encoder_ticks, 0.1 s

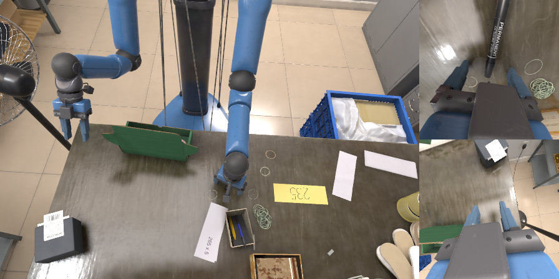R joints 18 7 128 9 -101 -15, 521 -327 230, 57 -3 -82, 0 -100 3, 46. L joints -3 25 69 0 -94 160, 583 192 19, 0 0 -100, 39 92 0, 88. Torso joints 659. Base. Camera 897 95 973, -47 1 -88, -6 100 5
2258,2124,3503,2151,904,1881,46,2019,2327,2837,2050,979,3865,88,659,0,0,2048

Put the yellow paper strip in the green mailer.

2258,2123,3504,2151,904,1881,46,2019,2327,2849,2050,967,3865,88,659,0,0,2048
